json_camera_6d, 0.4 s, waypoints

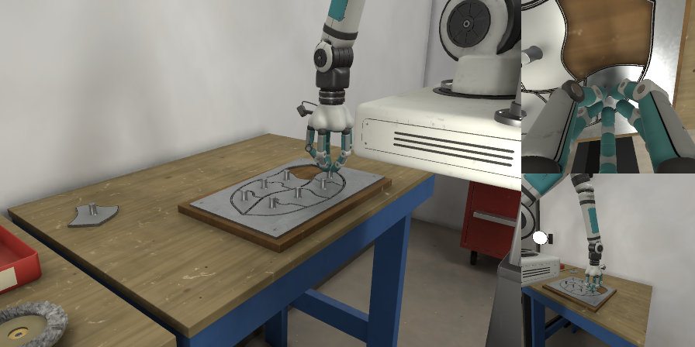R 166 -22 1050, 2 95 32, 96 7 -26, 18, tips 0 -16 146, 17 -5 146, 11 15 147, -10 13 147, -14 -4 147. Base. Camera 380, -1 -95 -32
{"arm": {"position": [0.166, -0.022, 1.050], "rotation": [0.268, -0.313, 0.911, 0.963, 0.072, -0.258], "gripper": 0.018, "thumb": [0.000, -0.016, 0.146], "index": [0.017, -0.005, 0.146], "middle": [0.011, 0.015, 0.147], "ring": [-0.010, 0.013, 0.147], "little": [-0.014, -0.004, 0.147]}, "base": [0.000, 0.000, 0.000]}

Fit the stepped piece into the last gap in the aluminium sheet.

{"arm": {"position": [0.110, -0.046, 1.023], "rotation": [0.204, -0.316, 0.927, 0.979, 0.058, -0.196], "gripper": 0.049, "thumb": [0.000, -0.032, 0.147], "index": [0.033, -0.011, 0.147], "middle": [0.020, 0.028, 0.147], "ring": [-0.019, 0.026, 0.147], "little": [-0.031, -0.010, 0.147]}, "base": [0.000, 0.000, 0.000]}
